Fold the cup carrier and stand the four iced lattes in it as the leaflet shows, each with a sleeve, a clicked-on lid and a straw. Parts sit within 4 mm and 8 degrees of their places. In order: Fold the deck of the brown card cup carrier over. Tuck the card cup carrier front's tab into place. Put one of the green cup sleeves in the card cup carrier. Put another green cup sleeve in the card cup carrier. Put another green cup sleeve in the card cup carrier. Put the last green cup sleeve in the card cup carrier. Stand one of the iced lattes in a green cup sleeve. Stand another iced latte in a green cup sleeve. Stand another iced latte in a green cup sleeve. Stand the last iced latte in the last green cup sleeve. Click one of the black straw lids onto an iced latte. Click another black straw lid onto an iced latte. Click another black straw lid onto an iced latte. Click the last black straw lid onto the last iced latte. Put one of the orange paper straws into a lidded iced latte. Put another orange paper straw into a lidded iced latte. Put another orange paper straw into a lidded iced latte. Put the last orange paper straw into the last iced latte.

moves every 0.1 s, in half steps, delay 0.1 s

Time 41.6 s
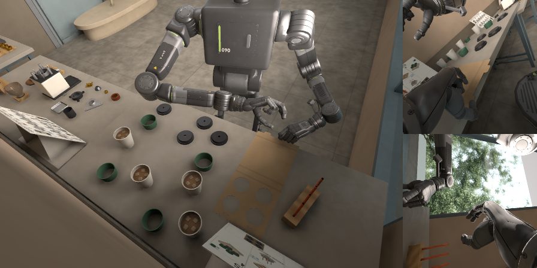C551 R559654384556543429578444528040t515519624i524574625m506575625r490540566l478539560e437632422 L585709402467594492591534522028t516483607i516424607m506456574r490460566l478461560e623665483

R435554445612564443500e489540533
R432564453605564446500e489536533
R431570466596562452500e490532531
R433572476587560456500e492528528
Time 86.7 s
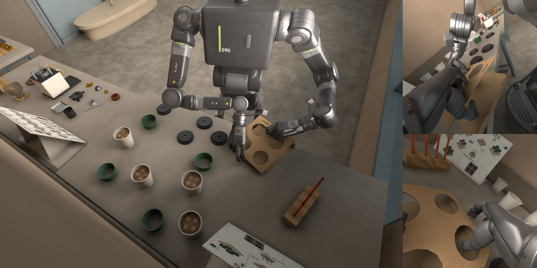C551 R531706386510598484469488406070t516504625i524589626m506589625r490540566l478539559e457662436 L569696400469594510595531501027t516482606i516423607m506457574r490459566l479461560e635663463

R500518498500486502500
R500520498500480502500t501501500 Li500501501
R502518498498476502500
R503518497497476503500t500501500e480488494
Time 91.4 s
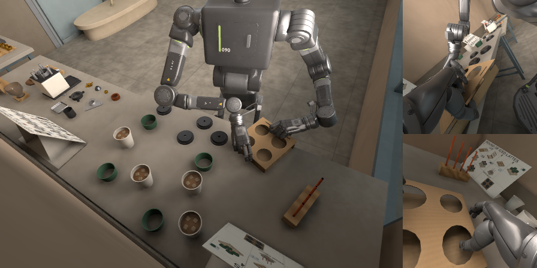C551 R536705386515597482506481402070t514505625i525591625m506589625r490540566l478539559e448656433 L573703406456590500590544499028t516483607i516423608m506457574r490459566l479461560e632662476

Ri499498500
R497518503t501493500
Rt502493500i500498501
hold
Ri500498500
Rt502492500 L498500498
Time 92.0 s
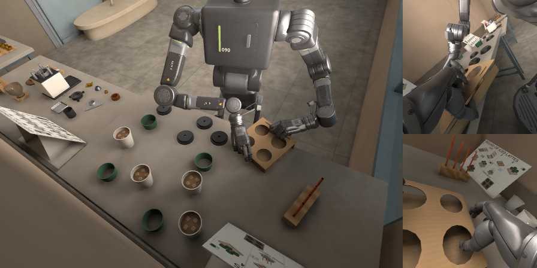C551 R536705386516597482506481402070t514505624i524590625m506589625r490540566l478539559e448656434 L573703406456590500590544499027t516482607i516423608m506457574r490459566l479461560e632662476

Rt503492500 L498504498
Ri500498500 L498506498
L498506498t500500499
Rt503492499 Li500501500
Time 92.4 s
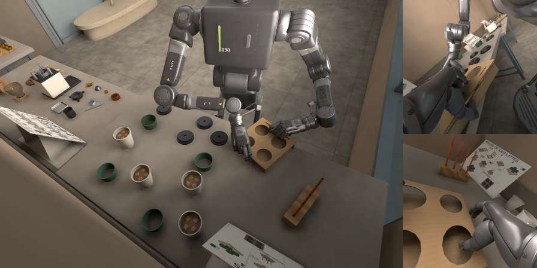C551 R535705386516597482506481402070t514505625i524589625m506589625r490540566l478539559e448656434 L573704406456590500590544499027t516482607i516423607m506457574r490459566l479461560e632662476

hold
L498502498t500501500
L495500497
Li500502501
Ri499499501
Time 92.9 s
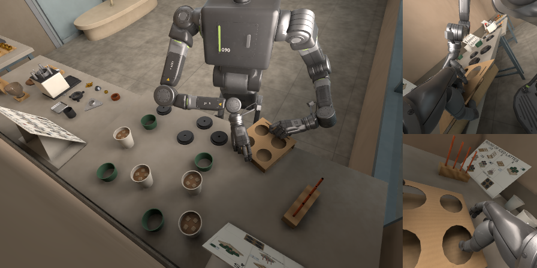C551 R535705386516597482506481402070t514504624i524589625m506589625r490540566l478539559e448656434 L573704406456590500590544499027t516483606i516423607m506457574r490459566l479461560e632662476

L495502497
Rt503492499
Ri500499500 L495502495i500501501
Rt504492500i501499500
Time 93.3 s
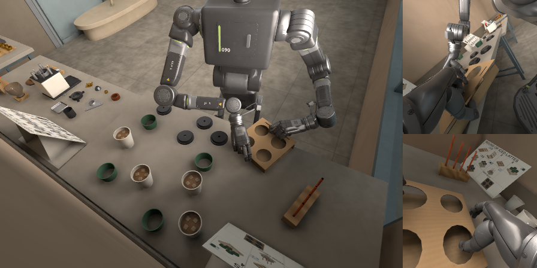C551 R535705386515597482506481402070t515504624i523589626m506589625r490540566l478539559e448656434 L573704406456590500590544499028t516483607i516424607m506457574r490459566l479461560e632662476

Rt504493500 L495500495
Rt503495500
Rt502497500 Lt499499500
Rt501499500 L495500495
Rt501501500
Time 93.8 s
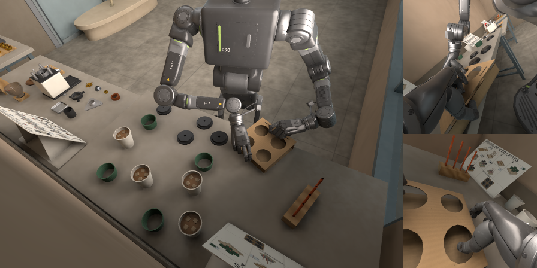C551 R535705386516597482506481402075t517500624i523590626m506589625r490540566l478539559e448656434 L573703406456590500590544499028t517484607i516424608m506457574r490459566l479461560e632662475

Rt500501500i502498499
Rt500502500 L495502497t498498499
Rt500502501 L498500498i500499500
Rt500503501i501497500
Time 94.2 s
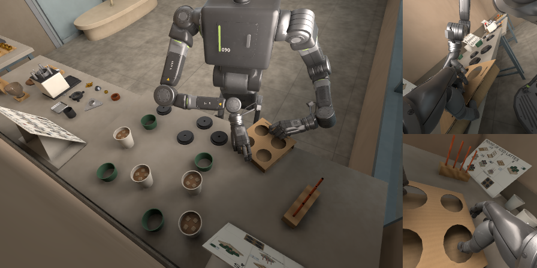C551 R535705386516597483506482402073t517502624i524591625m506589625r490540566l478539559e448656434 L573704406456590500590544499027t517483607i516424608m506457574r490459566l479461560e632663475

Rt499503501 L498500498i500499499
Rt499504501 L498500498
Ri501496501
Rt499505501 L498500498
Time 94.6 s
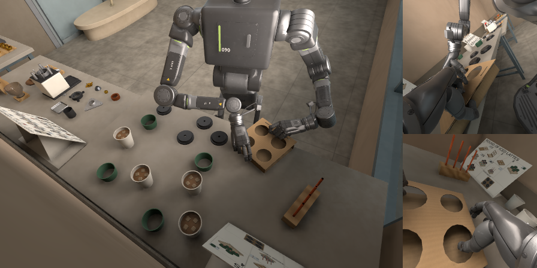C551 R535705386516597483506482402073t516502624i524590625m506589625r490540566l478539559e448656434 L573704406456590500590544499027t516482606i516423607m506457574r490459566l479461560e632662475

hold
Rt499506500
Rt498506500
Lt498500500
hold
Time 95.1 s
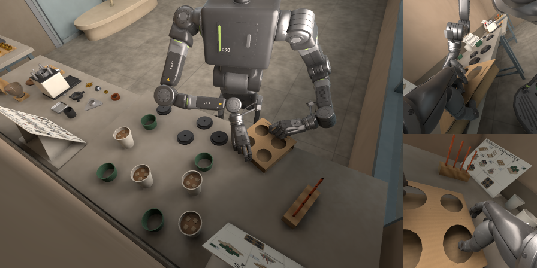C551 R536705386516597483506482402071t516504624i524590625m506589625r490540566l478539559e448656434 L573704406456590500590544499027t516482606i516423607m506457574r490459566l479461560e632662475

Ri500496500
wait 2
L497504497
Ri501496500 L497508497
Rt499503501
hold
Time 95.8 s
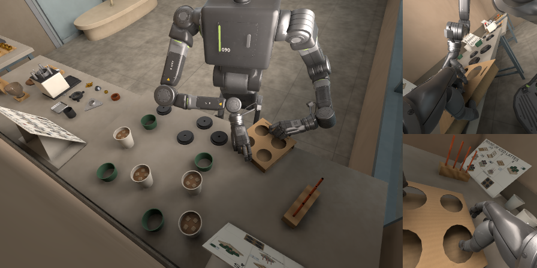C551 R536705386516597482506481402069t515505624i524590625m506589625r490540566l478539559e448656434 L573705406456590500590544499027t516483606i516423607m506457574r490459566l479461560e632662475

hold
Rt499502501 Lt499500500i500501501
Ri500495501
hold
hold
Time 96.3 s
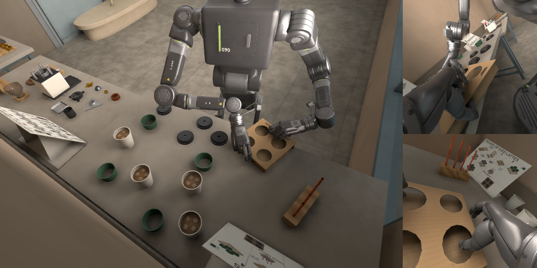C551 R536705386516597483505481402069t515506625i524589626m506589625r490540566l478539559e448656434 L573705406456590500590544499027t516483607i516424608m506457574r490459566l479461560e632663475

Rt498501500
hold
L497504497t500499500
L497508497
Rt499501500i501496500 L498512498i500499500
L496512499
Rt499500499i501497499 L496510499
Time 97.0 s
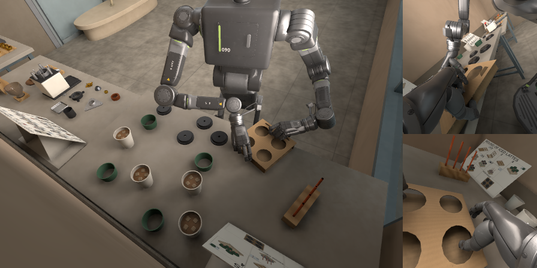C551 R536705386516597482505481402069t515505625i524589626m506589625r490540566l478539559e448656434 L573706406456590500590544499027t517483607i516424608m506457574r490459566l479461560e631663475

Lt498499500
Rt499500500i500497500
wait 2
R496512501i500497500 Li499500501
R496506499 L495502497
R495506495496496501500 L494502493t497500499
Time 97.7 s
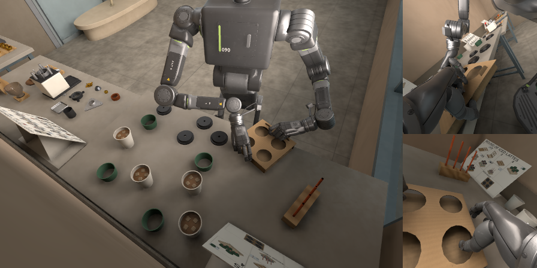C551 R536705386516597482506481402069t515505624i524589625m506589625r490540566l478539559e448656434 L573707406456590500590544500027t517482607i516423607m506457574r490459566l479461560e631663475

R495506487t499499500 L492502490500496498500
R494506475498492500500 L488502484500492498500
R494506462498488500500e492480483 L485502477500490500500i500501501
R494506452498484500500i501500500e489474480 L483504469500486500500
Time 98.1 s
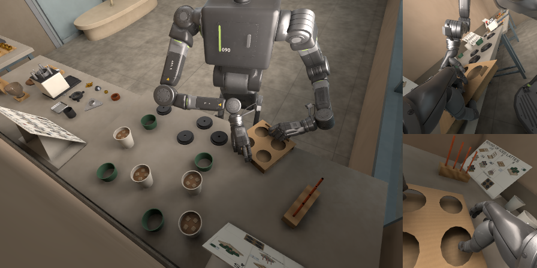C551 R535705384516597482508481402071t515502624i523587625m506589625r490540566l478539559e448655433 L572706405456590499590544502028t516483606i516423607m506457574r490459566l479461560e630663475

R494506446498482498500t498504501i502501500e491472477 L480504465500484500500
R494506444498482498500i502502500 L480504465500484498500
R494506446498482500500t498505501 L480504465500484498500
R496508454498484500500t498507501i502502501 L481504469500486498500
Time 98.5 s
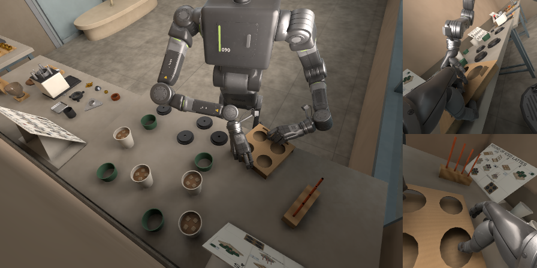C551 R534705375518597484517481403073t515500624i523587625m506589625r490540566l478539559e446649428 L569706399456590495589544510028t516483606i516423607m506457574r490459566l479461560e628666474

R498508462498486498500t498508500i502502500 L484504475500490498500i499501501
R497508476t498508500i501502500 L488504482500494500500
R498506482496494499500 L491504486500496500500
R498506490t498508500
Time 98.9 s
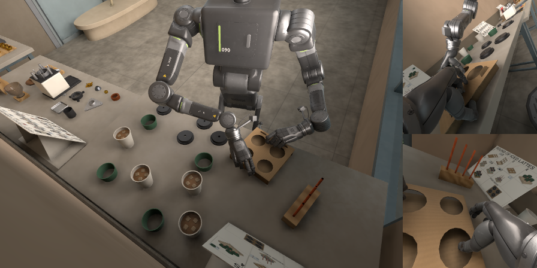C551 R534705368519597486525481405073t515502624i524589625m506589625r490540566l478539559e446646425 L567706395457590492588544517028t515483606i516424607m506457574r490459566l479461560e625668473

Rt499508500 L495504495500498498500t499499499
hold
hold
Lt500499499
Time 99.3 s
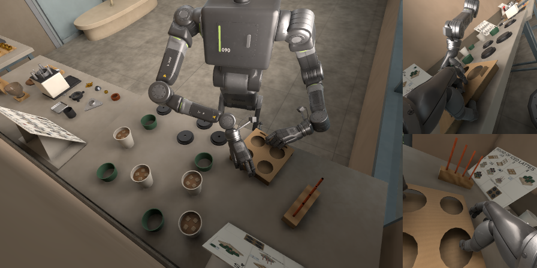C551 R534705367519597485526480405067t514508624i524590625m506589625r490540566l478539559e446646425 L567706394456590491588544518027t515483606i516424607m506457574r490459566l479461560e625668473

Rt500501500 L497504497
R500506498500498500500t500500501
Rt500499501
Rt500498500i501499500
R498506500t500497500
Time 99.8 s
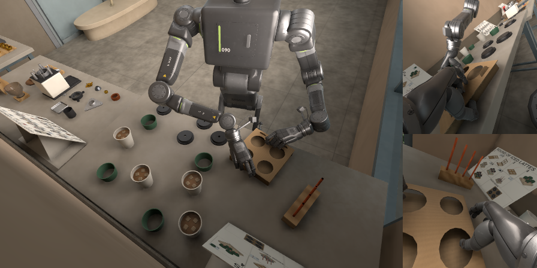C551 R534705367518597485526481405066t514508625i524590625m506589625r490540566l478539559e446645425 L567706394456590491588545518027t516482606i516424607m506457574r490459566l479461560e625668473

R497502503498502498500t501492500i500504500m500504500 L500500500502504498500
R495496505498506498500t501491500 L507496505502508498500
R492490508498512498500t501489500i500505500 L513490512502510498500t500501500
R490486508498518500500t500492499i500501500e501506506 L519486520499504496500
R490472508500520500500t500498499 L517476521500498492500i500500499
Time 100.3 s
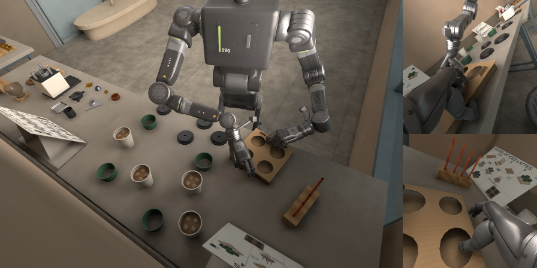C551 R533705367518597484522480405078t515501625i524594625m506593625r490540566l478539559e446647426 L568706395457590493589544515026t515482606i516424608m506457574r490459566l479461560e627667472

R491452506500516500500t500502500i499499500 L509464514503490487500
R493436504500516500500 L501452506506484480500
R488430503502518502500e500480484 L497444503509482474500
R485438507507524503500e508482482 L494440501508480472500
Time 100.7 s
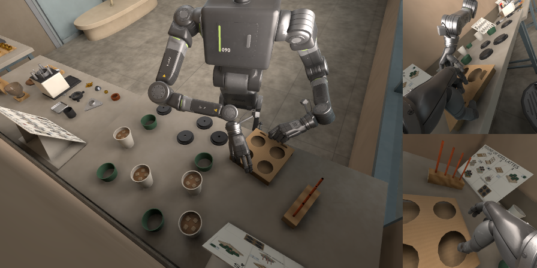C551 R532697368516597481510480403079t515499624i524594625m506593625r490540566l478539559e446646426 L571700398464593493591536520027t516483606i516424607m506457574r490459566l479461560e630663476

R480450513509530504500e513488483 L496442501508480472500
R478464519511534506500e520496487 L496452501505482478500
R476472520512534508500 L498464500505488485500
R475476518512532508500 L498478500502492491500
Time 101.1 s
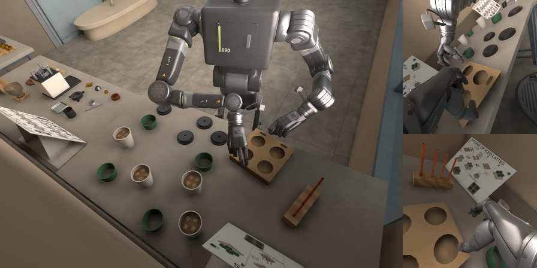C551 R528687371511598484492485401078t515500625i523593625m506593625r490540566l478539559e448644423 L571689398483598494593518533027t516483606i516424607m506457574r490459566l479461560e634661474

R479480515511530506500
R482482512509524504500
R488488509507516503500
R491494504502508502500
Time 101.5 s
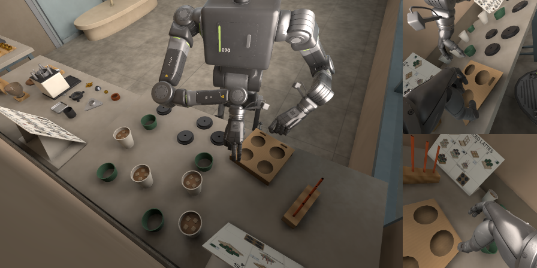C551 R524682374504599490473491404078t515500625i523593625m506593625r490540566l478539559e452644422 L571687398487599495592514537027t516483606i516424607m506457574r490459566l479461560e634661473

R494498501502504502500
L496498499
hold
hold
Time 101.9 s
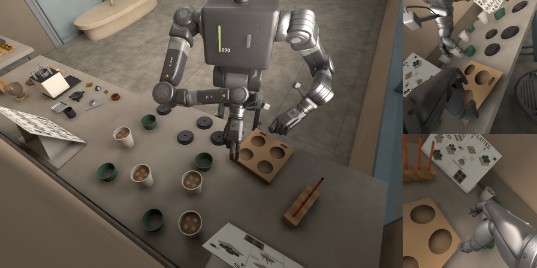C551 R523682375503600492469493405078t515500625i523593625m506593625r490540566l478539559e453644421 L571687398487599495592514536027t516483606i516424607m506457574r490459566l479461560e634661473

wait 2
Lt501502504i500496506m500500504
Lt504509512i501487514m499497520
Lt501518517i505475516m498477542
Lt495525512i505476510m500445545
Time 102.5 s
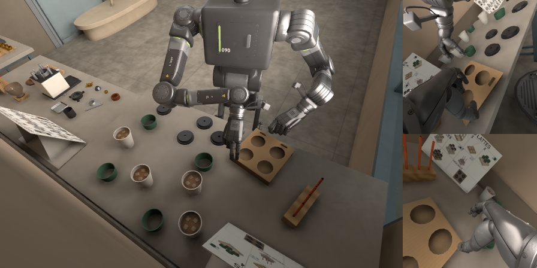C551 R523682375503600492469493405078t515500625i523593625m506593625r490540566l478539559e453644421 L571687398487599495592514536032t517485611i516419615m506457580r490459566l479461560e634661473

Lt497521505i505488504m501447530
Li504499501m502463509
Lt501504499i503499500m501482500
Lt500501500
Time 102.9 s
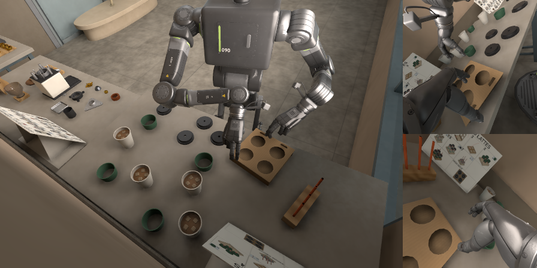C551 R523682375503600492469493405078t515500625i523593625m506593625r490540566l478539559e453644421 L571687398487599495592514536096t515511623i522397625m506403626r490459566l479461560e634661473

hold
Lm500498500
hold
R494498499t500497500i500503500m500504500 L496498499t500497501i500502501m500502500
R473498498t500491499i500509500m500509500 L474498493502500498500m500503500
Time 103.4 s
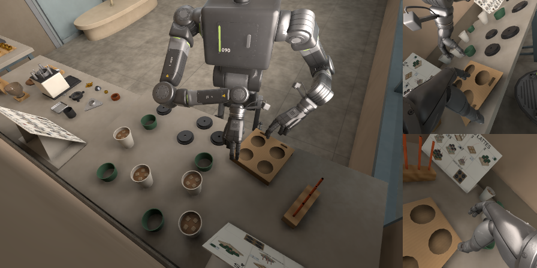C551 R523682375503600492469493405079t515500625i523593625m506593625r490540566l478539559e453644421 L571687398487599495592514536096t515512623i524395624m506394625r490459566l479461560e634661473

R444498496t500491499m500509500 L448498487502498498500
R413500495i500506499e424484527 L419498477501498496500e454546440
R390500493i500501500e406478539 L399498471501496496500e433556427
R379500492502500500500m500501500e400472549 L387498470503496495500e418556418
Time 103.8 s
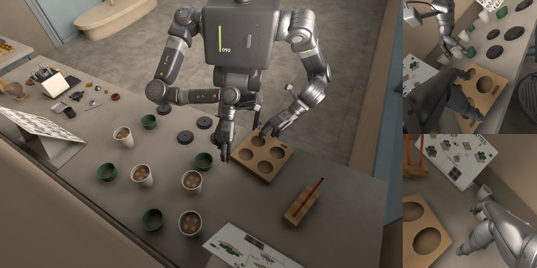C551 R512682374503600492469493405096t515491624i523603625m506603625r490540566l478539559e444643424 L561687395489599495592512537096t515509624i524397625m506397625r490459566l479461560e630666466

R377500492e406472556 L387498470503496495500e411550419
R380498494e411470561 L387498470501496496500
R380498494502500502500e416468564 L389498469501494496500
R378498494e422464566 L387498470501494496500
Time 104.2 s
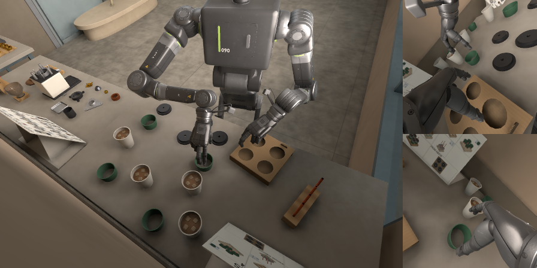C551 R488682373503600493469494405096t515491624i524603625m506603625r490540566l478539559e426637435 L539687389492600497591508540096t515509624i524397625m506397625r490459566l479461560e613676451

R380498494502498502500 L387498470503494495500e410510426
R380498494 L387498470503496495500e435494408
R380498494502500502500 L388500467501496496500e453480396
R380500494 L391504469501496496500e456472393
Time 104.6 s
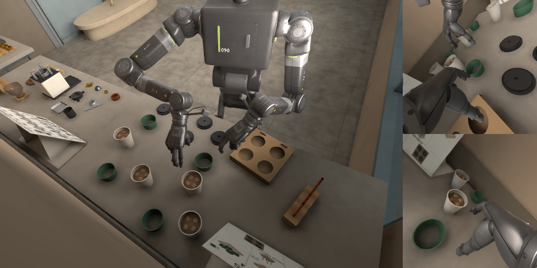C551 R465682372502600494470495405096t515491624i524603625m506603625r490540566l478539559e412630448 L517687383496600499590504544096t515509624i524397625m506397625r490459566l479461560e595679436

R382498493502500502500 L391506469501496496500e453464396
R382498493 L395508470502496498500e450458402
R382496493502500500500 L404512474502496498500e452454412
R382498495502500500500 L428518481502496500500e463462436
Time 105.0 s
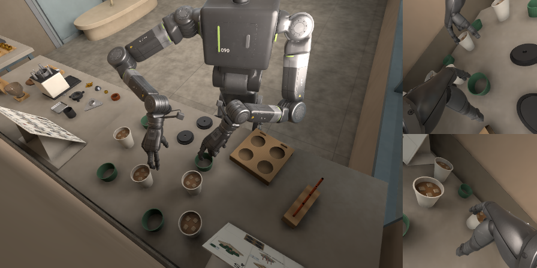C551 R441682370501600496470496405096t515491624i524603625m506603625r490540566l478539559e404623459 L495689377500600499589500546096t515509624i524397625m506397625r490459566l479461560e585672415

R382496495502500502500 L454518486502496500500e474476465
R384496495 L478512495
R386498494502498502500 L494504499500500502500
R382502495 L502500502
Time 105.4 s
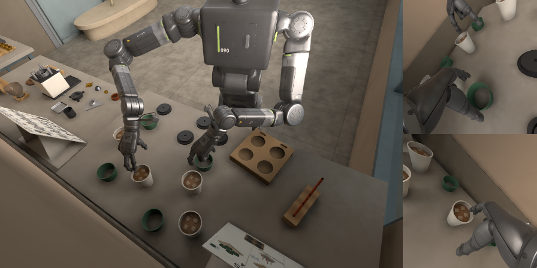C551 R418682369501600497470498404096t515491624i524603625m506603625r490540566l478539559e400618467 L486692375501600501588499548096t515509624i524397625m506397625r490459566l479461560e579667407

R382504495
R382508493500500502500
R384512493
R390520493502500502500
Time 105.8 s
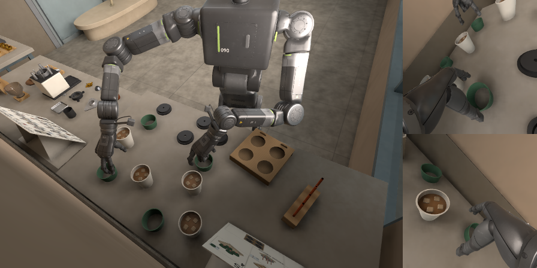C551 R394684368501600499471499404096t515491624i524603625m506603625r490540566l478539559e399616469 L487692375501600500588499547096t515509624i524397625m506397625r490459566l479461560e579667407

R401526497
R432532497
R457534499
R484522501
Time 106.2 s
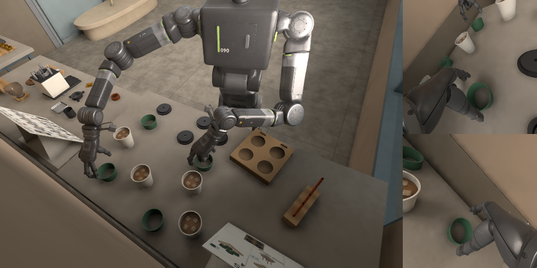C551 R377690367501600500471500404096t515491624i524603625m506603625r490540566l478539559e401619464 L486692375501600500588499547096t515509624i524397625m506397625r490459566l479461560e580667407

R497508503
hold
hold
hold
